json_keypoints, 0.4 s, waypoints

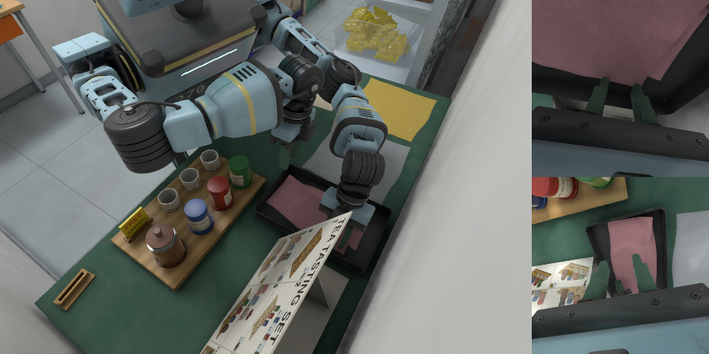R 475 -3 167, 4 -14 -99, -27 95 -15, 35. L 653 -17 29, 10 -36 -93, 96 27 0, 34. Base. Camera 833 -352 729, -49 38 -78, 65 76 -4
{"right": {"points": [470.5, 14.3, 285.7, 482.2, -29.2, 171.2, 467.3, 23.4, 163.0]}, "left": {"points": [640.5, 26.2, 140.5, 678.7, -9.4, 29.2, 626.4, -24.1, 29.1]}, "base": [0.0, 0.0, 0.000]}

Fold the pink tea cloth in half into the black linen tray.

{"left": {"points": [640.6, 26.4, 131.6, 678.9, -9.3, 20.2, 626.5, -23.9, 20.2]}, "base": [0.3, -0.1, 0.000]}
